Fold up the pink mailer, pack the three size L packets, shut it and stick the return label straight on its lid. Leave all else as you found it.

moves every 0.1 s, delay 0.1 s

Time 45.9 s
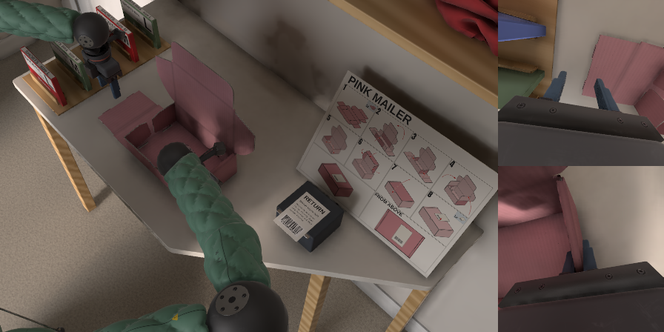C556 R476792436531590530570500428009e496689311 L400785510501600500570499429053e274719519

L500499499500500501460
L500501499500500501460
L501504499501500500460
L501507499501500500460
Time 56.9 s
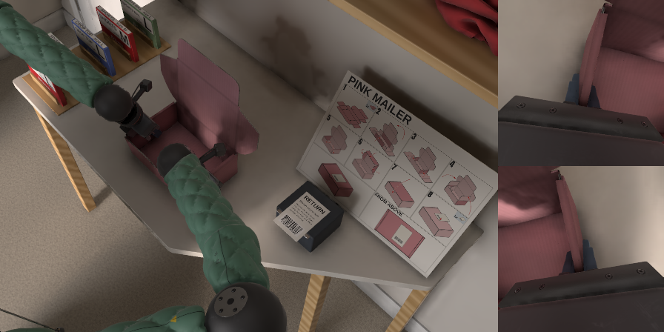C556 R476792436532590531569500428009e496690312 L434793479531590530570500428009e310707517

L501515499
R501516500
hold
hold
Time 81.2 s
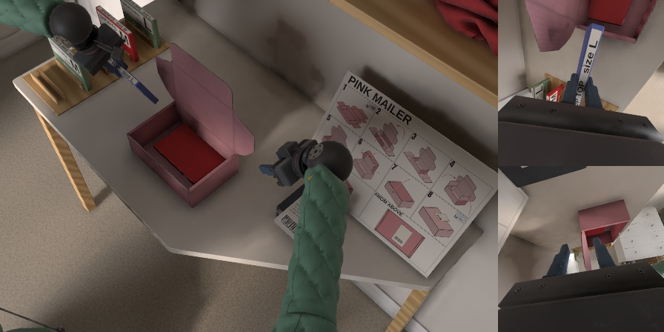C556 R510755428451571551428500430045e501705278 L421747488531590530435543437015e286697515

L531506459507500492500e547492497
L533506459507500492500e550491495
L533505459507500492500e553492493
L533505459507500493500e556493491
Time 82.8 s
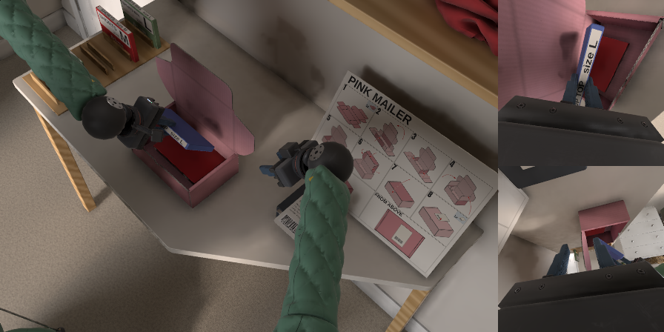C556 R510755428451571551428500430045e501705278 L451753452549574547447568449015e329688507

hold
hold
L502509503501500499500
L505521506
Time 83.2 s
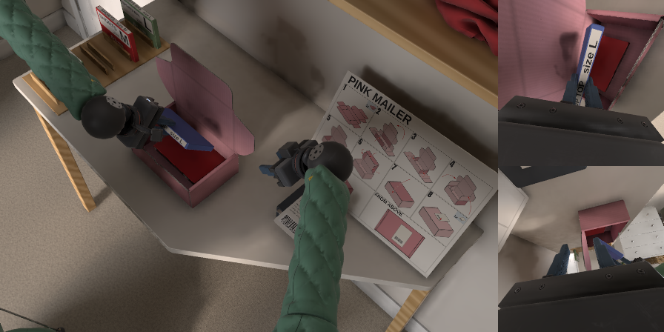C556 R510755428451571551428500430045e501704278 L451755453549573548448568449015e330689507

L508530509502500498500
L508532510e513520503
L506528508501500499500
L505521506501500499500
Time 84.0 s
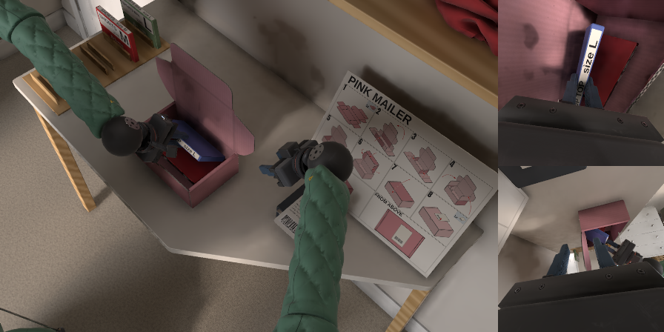C556 R510755428451571551428500430045e501704278 L456774458550571549449571451015e335700509

hold
L498498499
hold
hold
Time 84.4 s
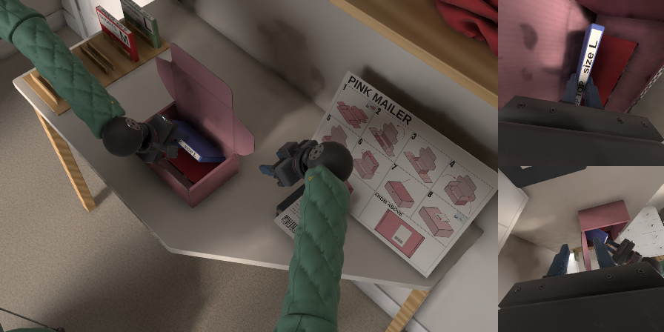C556 R510755428451571551428500430045e501704278 L456774458550571549449571451015e335700509

L504494505497500502540
L508490509494500505540
L504496506491500509540e502499499
L497506499488500512540
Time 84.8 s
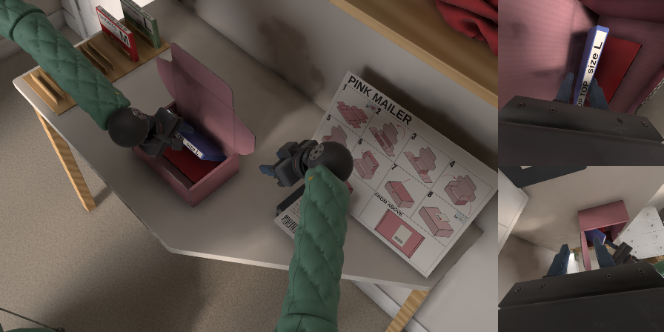C556 R510755428451571551428500430045e501704278 L458773460545578544444562445051e335699509

L493513494487500514500
L492516493487500513500
L492518493488500512500
L492519494489500512500
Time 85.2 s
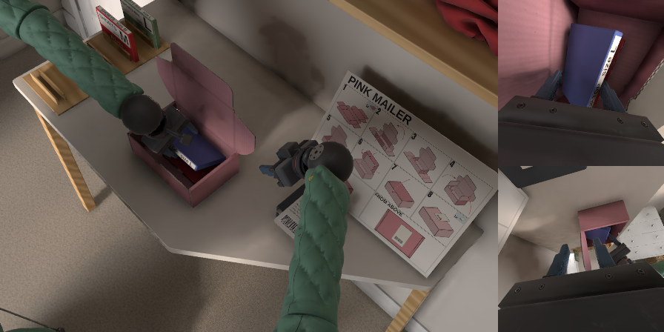C556 R510755428451571551428500430045e501704278 L456780458528592527434539436069e336703510

L494520495491500510500e510515500
L494518495492500508500e509514500
L492508494493500507500
L491495493493500506500
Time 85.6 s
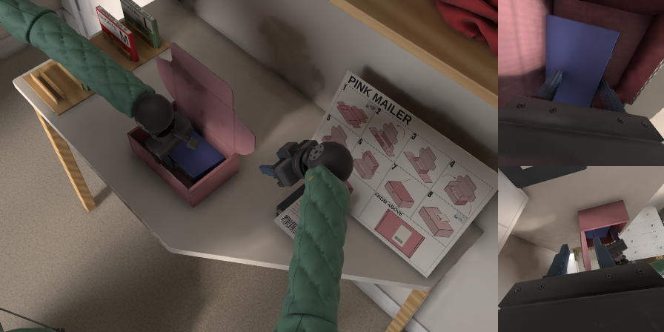C556 R510755428451571551428500430045e501705278 L454787456517597517430524432069e338707510

L494479497494500506500
L496466503494500505500
L490459511494500504500e488491502
L479459519493500503500e476493506
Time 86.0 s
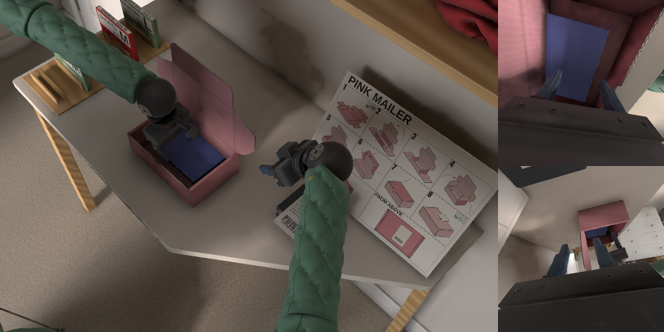C556 R510755428451571551428500430045e501704278 L451775456508599506429510430069e334704511

L471464528494500502500e465497510
L467472533495501501500e461502511
L465481536497501501500e461505510
L464486540499500501500e460507509
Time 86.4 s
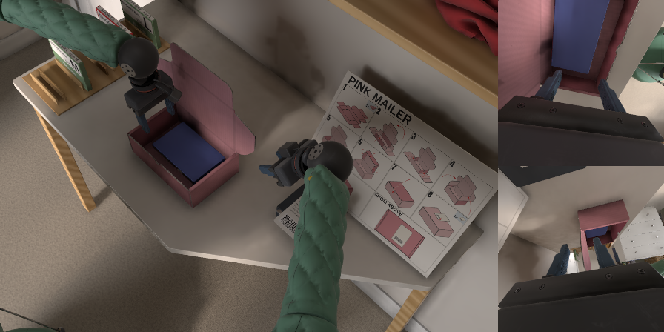C556 R510755428451571551428500430045e501704278 L437763470506600499428504431069e315703515

L464490540e461509508
L463491542500500501500e461507506
L463492541
L464492541501500501500
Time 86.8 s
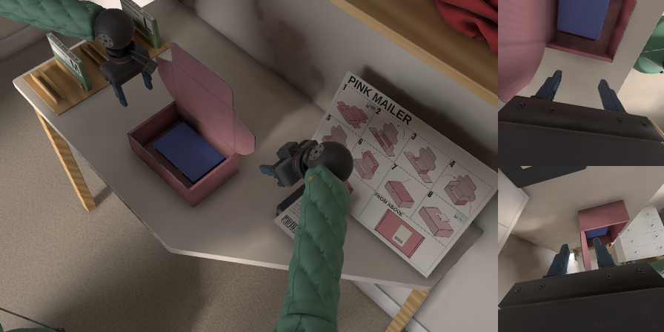C556 R510755428451571551428500430045e501705278 L422759487505600499428503431069e296705518

L464492541e466508502
L464492541500500501500e466508501
L466492543500500501500e470508500
L471493544e478507499
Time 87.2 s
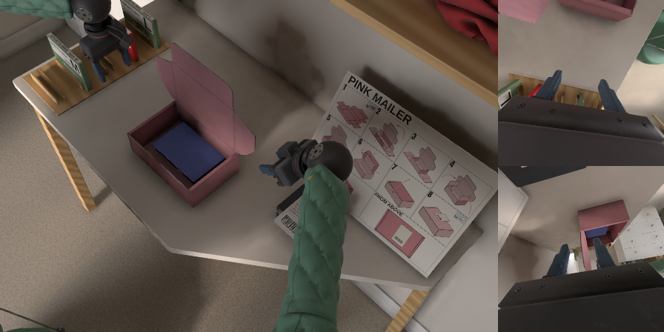C556 R510755428451571551428500430045e501704278 L407756505504600499428502431069e279709518

L479494549501500501500
L488495551
L499497552501500501500
L507499551501500502500e522500503
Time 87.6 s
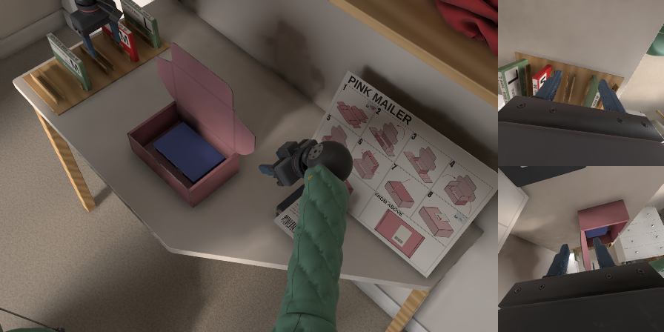C556 R510755428451571551428500430045e501705278 L401755525503600499428502431069e273711517

L512499552e528499503
L514499552e529498502
L513500552501500500500
L513498551501501500500
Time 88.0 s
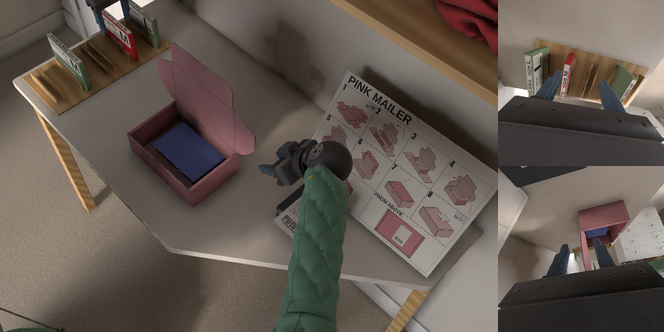C556 R510755428451571551428500430045e501705278 L405755548501600499428500431069e280710518

L513499551
L513500551501500501500e542500500
L513499547e544500499
L511498539e542501499
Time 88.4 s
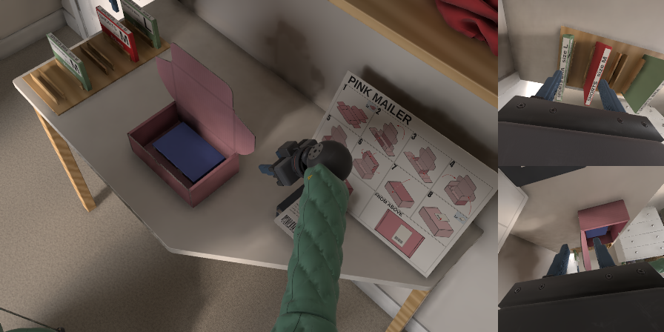C556 R510755428451571551428500430045e501704278 L411756573500600499427499431069e296710519

L506499522
L503498507502500500500
L501497499
hold
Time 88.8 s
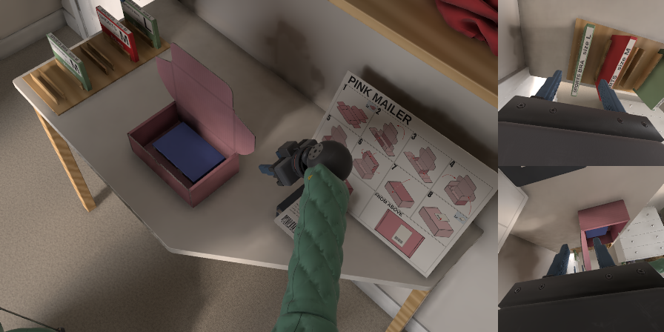C556 R510755428451571551428500430045e501704278 L413756579500600500427500431069e300710518

hold
hold
L501499499
L501498498
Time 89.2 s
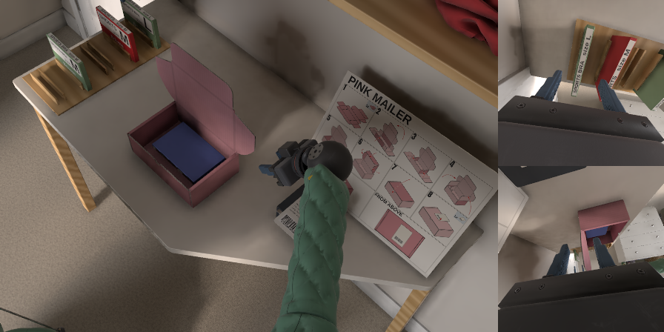C556 R510755428451571551428500430045e501704278 L413756579500600500427500431069e301710518

hold
hold
hold
L501510498500500500476
L502523498
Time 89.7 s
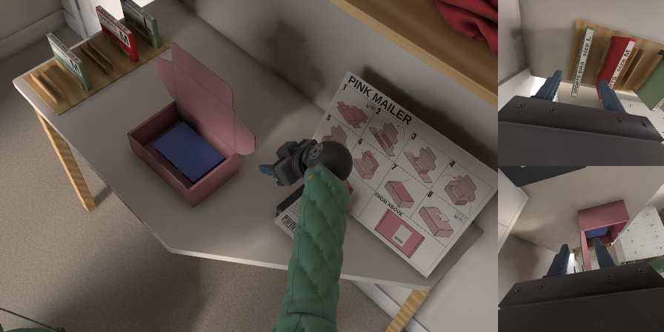C556 R510755428451571551428500430045e501704278 L413756579500600500427500431069e301711519

L502529498
L501527498
L500524498e510510501
L499520499
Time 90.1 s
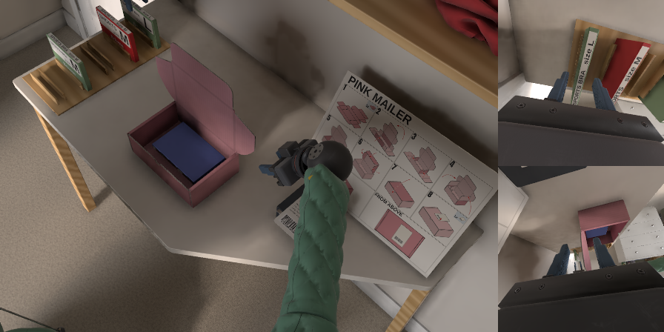C556 R510755428451571551428500430045e501704278 L414769578500600500427500431045e301716520

L499510499
hold
hold
hold
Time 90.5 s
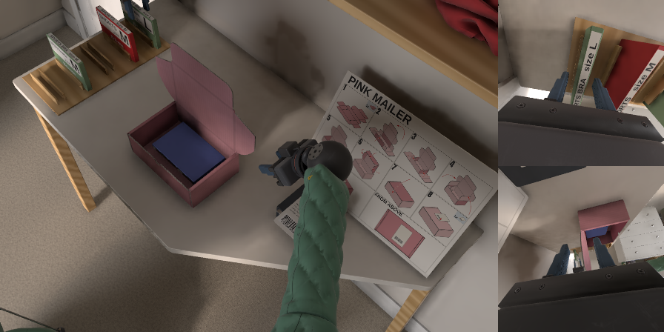C556 R510755428451571551428500430045e501704278 L414773578500600500427500431045e300717520

hold
hold
L498497499
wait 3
L500498499500500500460
L500498499500500500460
L499498499500500500460
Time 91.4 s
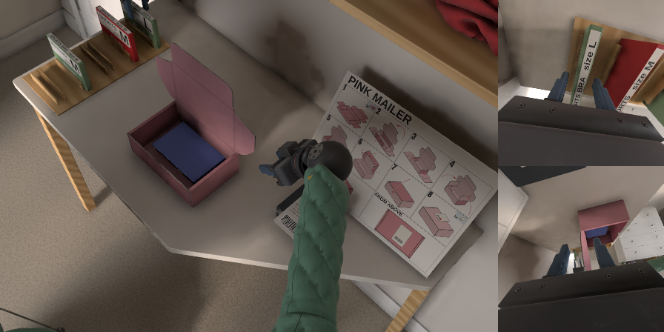C556 R510755428451571551428500430045e501704278 L414773578500600500427500431045e300717520

L499498499500500500460
L499498499500500500480
hold
L500489498
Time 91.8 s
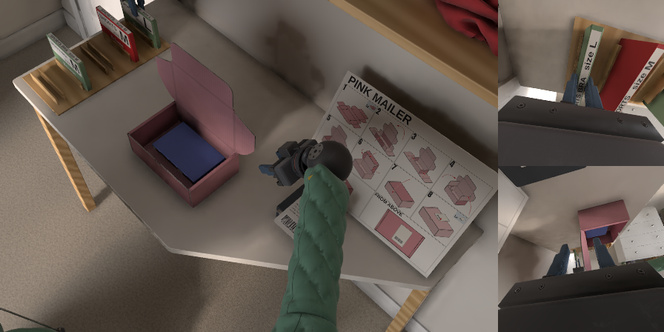C556 R510755428451571551428500430045e501704278 L414773578500600500427500431015e300717520

L500474498
L504459494
L509451488e519483495
L514447481e523479494
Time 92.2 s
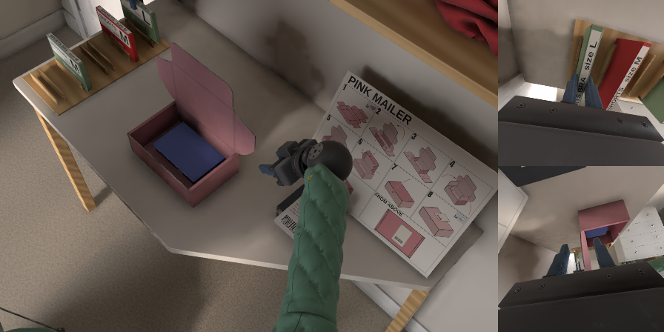C556 R510755428451571551428500430045e501704278 L414764578500600500427500431015e301714519

L515449476e521480493
L509460468501500499500
L498472458502500498500
L486485452503500497500
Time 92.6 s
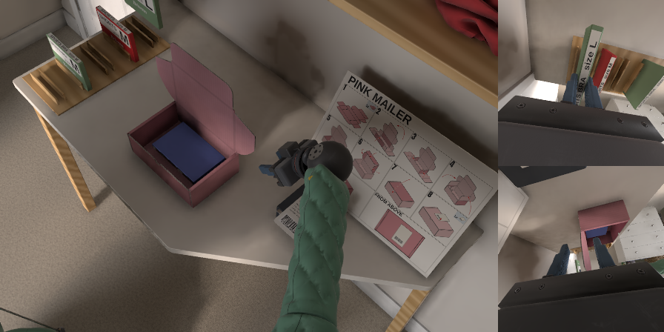C556 R510755428451571551428500430045e501705278 L420744568501600501427501431015e303705517

L480492450503500496500e468499501
L478497450502500497500
L478499448502500497500
L478500448502500497500
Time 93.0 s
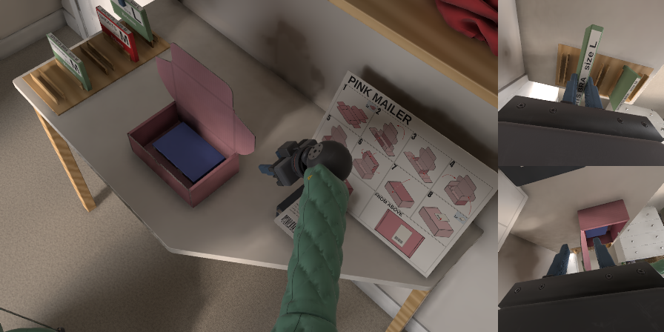C556 R510754428451571551428500430045e501705278 L412740544506600506428509432015e283704517

L478499449502500496500e474504499
L481500449503500496500e478501498
L485501448504500496500e485501498
L497503448505499495500e497502500
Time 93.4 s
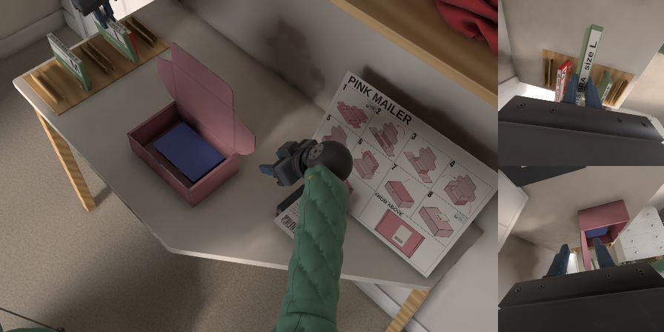C556 R510755428451571551428500430045e501705278 L404741523512599512428517432015e271705516

L514506451506499493500e511500502
L525509453507500492500e523496502
L531509454507500492500e530494502
L532508457507500491500e534495502
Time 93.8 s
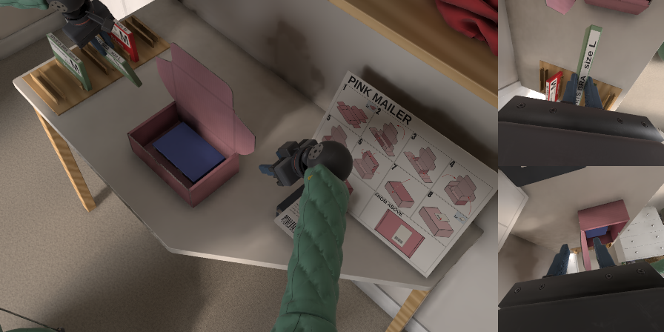C556 R510755428451571551428500430045e501705278 L409744504520596520431529433015e274704516

L533508456508500491500e540493501
L532508456508500491500e542493500
L532508456508500491500e546493498
L533507457508500492500e549493497
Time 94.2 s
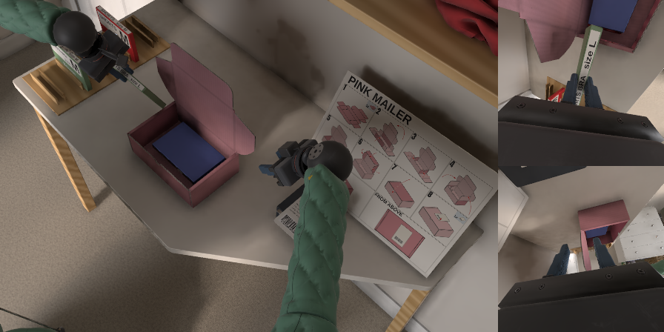C556 R510755428451571551428500430045e501705278 L425748484533589533437546438015e293699516

L533505458507501492500e553494494
L533505458507501492500e554494492
L533505458507500492500e556494490
L532504459506500493500e556496488
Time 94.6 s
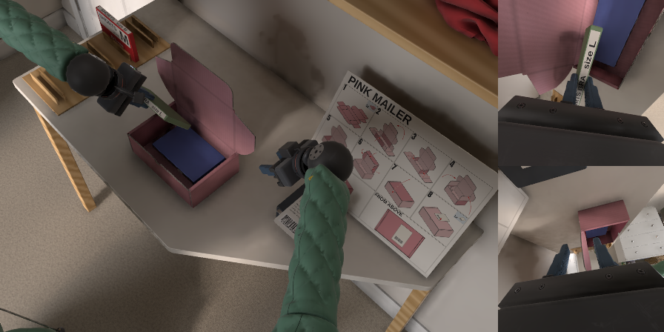C556 R510755428451571551428500430045e501705278 L440751466543580542443560444015e315695513

L528503464506500494500e551498487
L519502475504500495500e536500490
L508500488
hold
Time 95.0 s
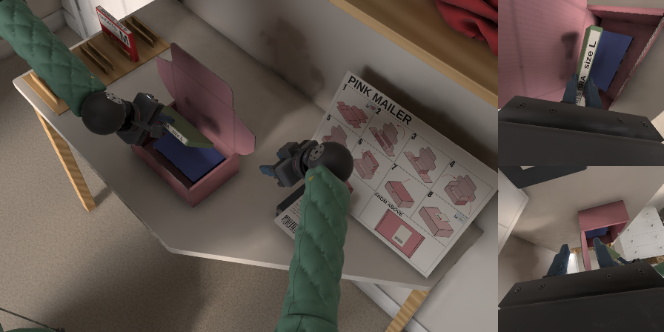C556 R510755428450571551428500430045e501704278 L451753453548573548448568449015e330693508

hold
hold
hold
L499499500501500500500
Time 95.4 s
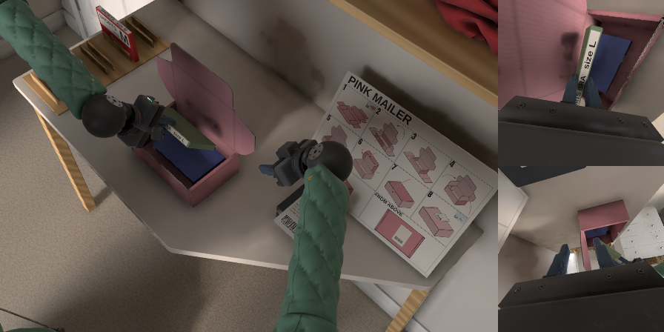C556 R510755428451571551428500430045e501704278 L451753453549573547448568448015e330693508

L499499501
L499499501
hold
hold
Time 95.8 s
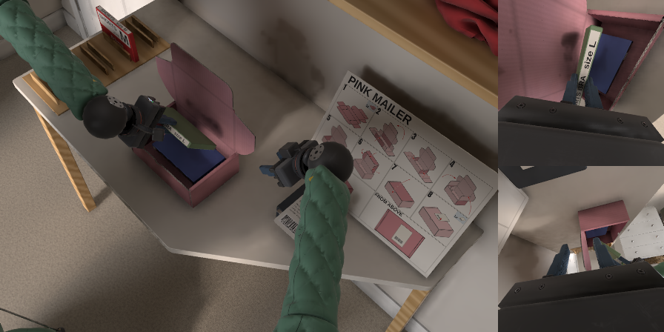C556 R510755428451571551428500430045e501704278 L451753453549573548448568449015e330693508

hold
L503512504501500499500
L508525509501500498500
L510531511501500498500
L509527510502500498500
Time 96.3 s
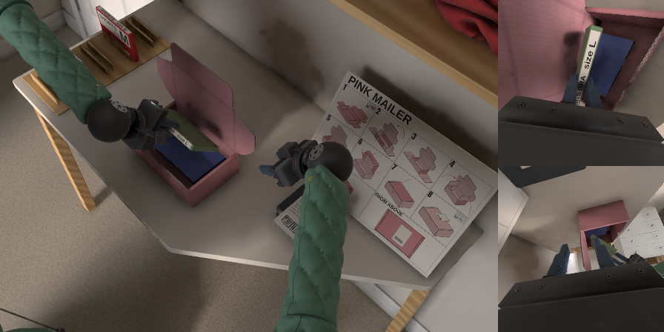C556 R510755428451571551428500430045e501704278 L454761456550572548449569449015e332699510

L506522507e510515501
L503515504e507511501
L500507502e504507501
L499502501
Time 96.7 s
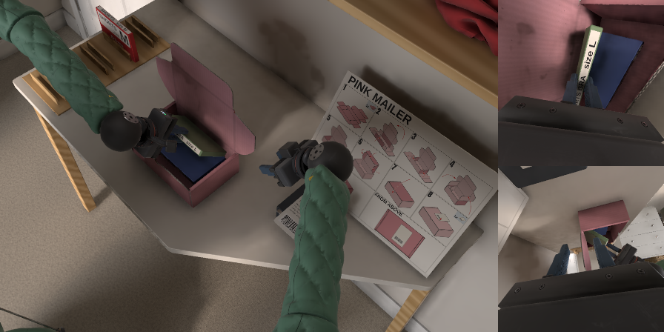C556 R510755428451571551428500430045e501704278 L457769458550571550449571451015e334702510

hold
hold
L504495505497500503540
L508491509494500506540
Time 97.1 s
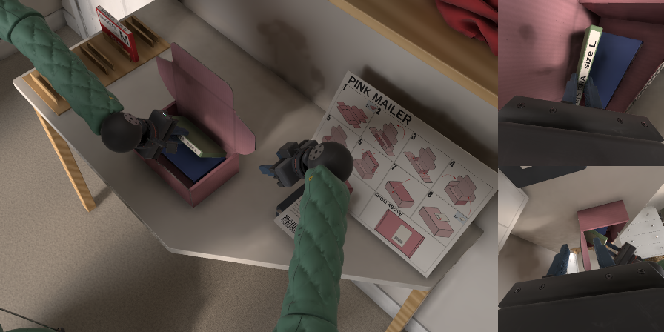C556 R510755428451571551428500430045e501704278 L457769459550572549448569450015e334702510

L504497506490500509540
L497506499488500512540
L492513494488500513532
L491515492487500513500
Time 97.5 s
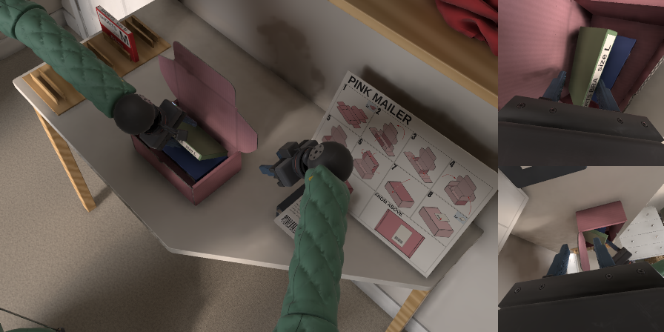C556 R510755428451571551428500430045e501704278 L458771460538584538440554441055e334703510

L492517492487500513500e509513500
L493519494489500511500e509513500
L493520494491500510500
L493517495492500508500
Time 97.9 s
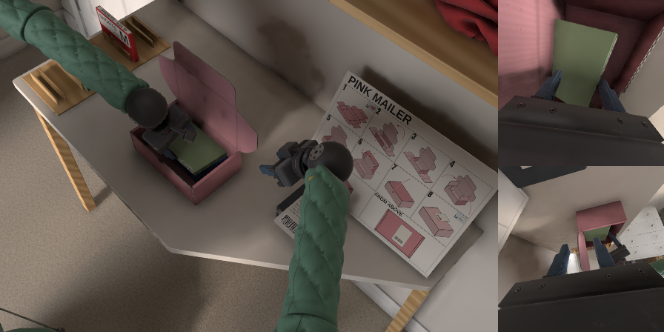C556 R510755428451571551428500430045e501704278 L455780457521596521432529433070e337708511

L492508494493500507500
L490497493494500506500
L494480496494500505500
L498469503494500505500
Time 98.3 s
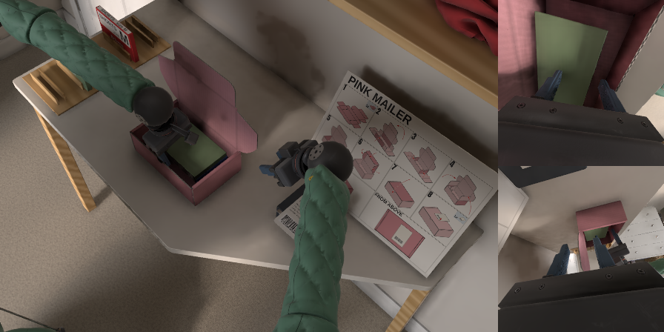C556 R510755428451571551428500430045e501704278 L452780454512599511430516431070e337710511

L491463513493500504500e489492502
L480465521492500503500
L471469528491500500500
L467478531490501497500
